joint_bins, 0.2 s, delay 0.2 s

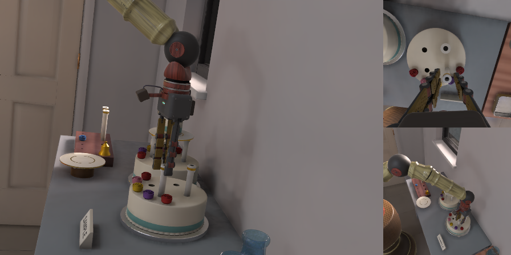R joints 50 32 17 73 0 58 -39, 476 -530 171, 0 -1 -100, -19 -98 1, 34. Torso joints 248. Base. Camera -105 -1398 509, 58 78 -22, 81 -56 15

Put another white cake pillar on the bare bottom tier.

128 126 127 128 128 132 128 66 128 128 128 128
